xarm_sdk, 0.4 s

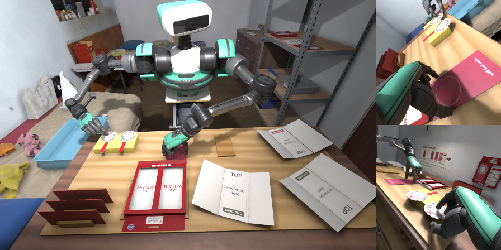R 387 -387 46, 17 62 -76, 76 41 50, 19, tips 15 23 124, 15 71 126, 6 43 74, -10 41 66, -21 39 60. L 520 -56 28, -1 -2 -100, 0 100 -2, 52, tips 17 -1 125, 15 -91 127, 6 -44 67, -10 -42 59, -21 -41 53. Base. Camera 1009 19 542, -80 -2 -60, 1 100 -5
right.set_servo_cartesian([387.4, -387.1, 46.1, 146.6, -24.0, 133.1])
right.set_gripper_position(168)
right.move_thumb(14.6, 23.4, 123.8)
right.move_index(15.4, 71.3, 125.9)
right.move_middle(6.0, 43.5, 74.3)
right.move_ring(-9.7, 40.7, 66.5)
right.move_little(-21.0, 38.7, 59.8)
left.set_servo_cartesian([519.7, -56.3, 27.6, -178.6, -0.3, 179.7])
left.set_gripper_position(461)
left.move_thumb(16.6, -0.6, 124.9)
left.move_index(15.2, -91.0, 126.5)
left.move_middle(6.2, -44.3, 66.5)
left.move_ring(-9.8, -41.5, 59.4)
left.move_little(-21.5, -41.0, 53.4)
base.move(0.0, 0.0, 0.0)

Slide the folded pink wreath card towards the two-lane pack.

right.set_servo_cartesian([387.3, -387.2, 46.0, 146.6, -24.0, 133.1])
right.set_gripper_position(170)
right.move_thumb(14.4, 23.5, 123.8)
right.move_index(15.6, 71.9, 126.1)
right.move_middle(5.7, 43.7, 74.0)
right.move_little(-20.7, 38.7, 59.8)
left.set_servo_cartesian([519.7, -57.4, 23.4, -177.1, -0.1, 179.7])
left.set_gripper_position(612)
left.move_thumb(15.6, 11.2, 122.9)
left.move_index(15.1, -104.1, 124.5)
left.move_middle(6.2, -43.7, 72.4)
left.move_ring(-9.8, -41.5, 61.9)
left.move_little(-21.4, -41.0, 55.4)
base.move(0.0, -0.1, 0.0)
